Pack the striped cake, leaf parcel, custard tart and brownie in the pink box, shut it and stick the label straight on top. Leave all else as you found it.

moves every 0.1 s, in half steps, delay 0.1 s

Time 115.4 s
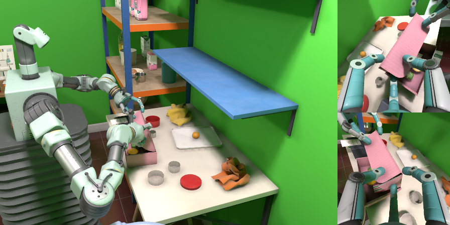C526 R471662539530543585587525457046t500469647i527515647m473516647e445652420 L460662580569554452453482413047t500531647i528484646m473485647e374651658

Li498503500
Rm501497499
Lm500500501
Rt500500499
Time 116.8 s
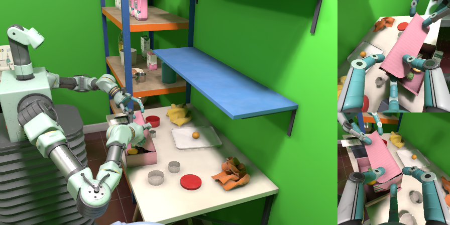C526 R471662538530543585587525457045t500469647i527515647m474515646e442653421 L460662580570553452453483413047t500531647i527485647m472484647e371650655

R533496518 L531498516 B484500500
R533496516 L531498516 B484500500
R529496516 L529498516m502501500 B485500500
R527498515 L528498513i497501499 B486500500
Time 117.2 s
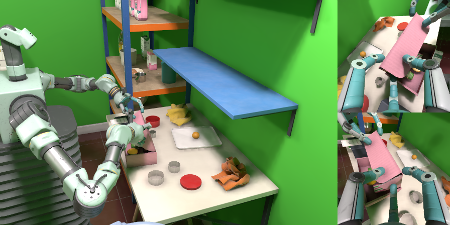C526 R471662538530543585587525457046t500469647i527515647m473515647e439654422 L460662580570553452453482413047t500531647i527485647m473484647e368650652

R524498512m501500500 L524498510 B488500501
R520498511 L520498509 B490500501
R515498508m500500499 L515498508m502501499 B493500500
R507498506m500500499
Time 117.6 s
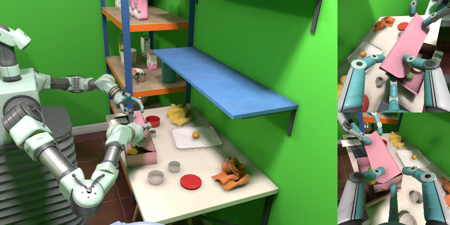C526 R471662539530543585587525457046t500469647i527515647m473515647e437654422 L460662580570553452453483413046t500531647i527484647m473484647e365649649

Rm500499500
Rm500499501 L500498500
Li498501499
hold
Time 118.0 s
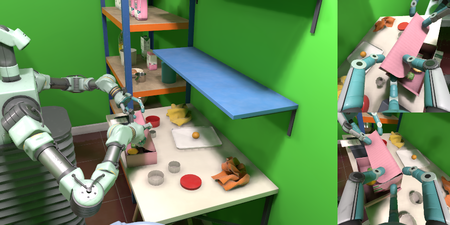C526 R471662539530543585587525457046t500469647i527515647m473515647e437654423 L461662580570553452453483413046t500531647i527485647m474485646e365649649

hold
R492500500499500498500 L492500500503502497500
R488504499498498493500 L488504499503502495500
R478512499493498486500 L480512499509504490500
R469518499490496481500 L471520499512506484500m501500500
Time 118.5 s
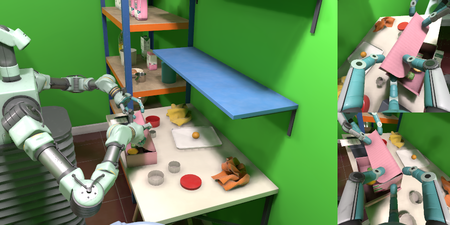C526 R471663539530543585587523457046t500469647i527515647m473516647e437654422 L460662580570553452452484413046t500531647i526484646m474485646e364649649

R463524499487496476500 L465528501517510484500t500499500
R463526499485498476500 L465530501518510484500
R467526500485498476500m500500499 L468530502518510486500
R473524501486500480500 L475524502516508487500i499501500m500500501
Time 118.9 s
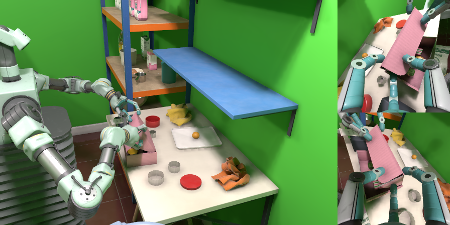C526 R467666538533545583590512458046t500469647i527515647m473516647e435656422 L456666580572551453448494415045t500531647i526485646m474485646e359652650

R482516500489500485500m500499499 L483518502510506492500
R490508500494500492500
R494502500 L494504499502502499500m500501500
L496500499i499500500m499501500
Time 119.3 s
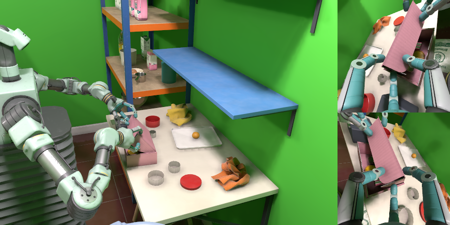C526 R462670538538547580591497458046t500469647i527515647m473516646e434658423 L452670580573550454444505417045t500531647i527485646m474484647e355653651

hold
hold
hold
hold
Rm501498501 Lm500500499
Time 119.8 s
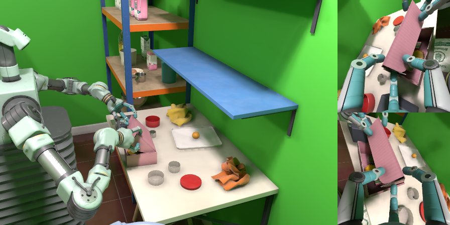C526 R462671538538547580591497458046t500469647i527515647m473516646e434658423 L452670580573550454444505417046t500531647i527485647m473485647e355653651

R500498500
Li499499499
Li499499500
hold
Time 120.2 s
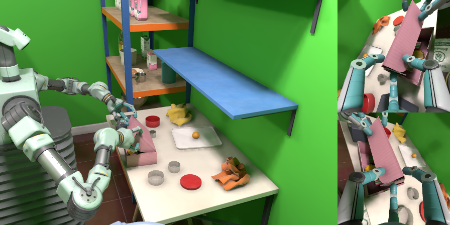C526 R462671538538547580591497458046t500469647i527515647m473515647e434658423 L452670580573550454444505417046t500531647i527485646m473484646e355653651

hold
R498500500494498499500t500500499 L498500500506504501500
R496504499484494498500m500500499 L496506501511510505500m500501500
R493512496470488495500 L493514502524518510500
R491520496459484492500 L491524504534526513500i500501499
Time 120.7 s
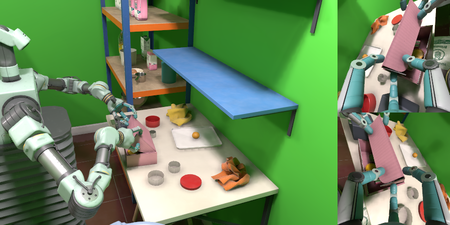C526 R462671538537551578591495460046t500469646i527515647m474515647e435657423 L452671580571553453441508419046t500531647i527484647m473484646e356652651

R487532493456482487500 L486532505539530510500m501501500
R484538490461480484500 L482540506538530503500
R481544485468482488500t500500501 L476546506532524504500t500501500i499501500m500500501
R478544482474484496500m500501501 L472546505523518508500i499501500m500499500
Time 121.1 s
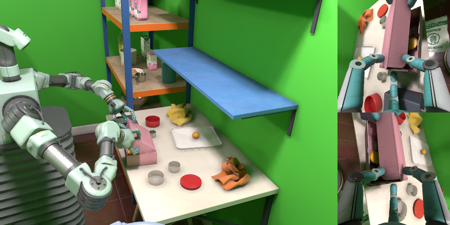C526 R460678536534566568594480473046t500468646i527515647m474515646e442652428 L450678581561566455428521433046t500531647i527484646m473485646e360644653

R473542483477492509500 L467540500516508518500
R468540488479498517500t500499499i501501499m498501500 L466536496510500527500t500502500i499500500m498499500
R464538495481504520500 L464526489510496527500m498499500
R462540497482504516500t500497500i502502499m497502500 L465520485509496523500t500502500i501500500m497498500
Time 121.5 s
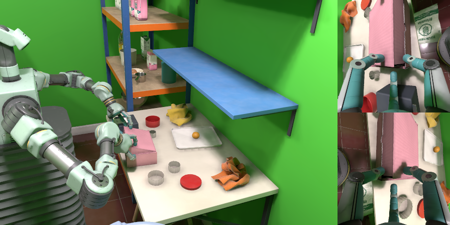C526 R457684534528574561596480480047t500468647i528516647m473516647e443651429 L445684582553574459423521439048t500532647i528484646m473484646e361642653

R469534500487502509500 L472510487507498514500i502500500
R477526500491500504500i501500500 L482506489504500507500t500501500i502499500
R487516501m499500500 L491500494503500503500
L497498497
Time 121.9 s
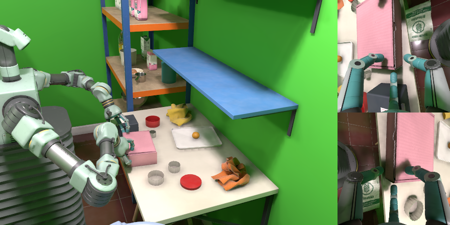C526 R451691533524581553597485480054t500465647i531519646m470517647e444653433 L440688580545581463422515439052t500534647i529483646m470483646e364641652

Ri499498500
Ri498497500
hold
Ri498497500
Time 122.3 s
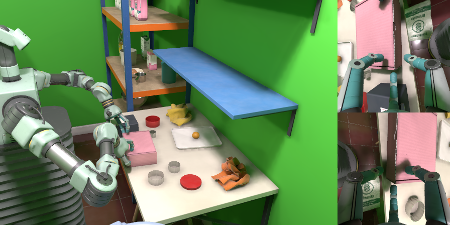C526 R451692533524581553597485480054t500465647i531519647m470517647e444653433 L440688580545582464422515439053t500534647i530483646m470483646e365641652

R496498499
Rt500505500i499499500m504498500 Lt500496500i497502500m503502500
R497494497t500512500i500499500m511494500 L496498499498498500500t500488500i490506500m510506500
R499488496498502501500t500512500i500500499m511494500 L492496500496494499500t500488500i490506500m510506500
R504474491497506505500t500513500i500500499m511494500 L484494500490486500500t500498499i497501499m503502499
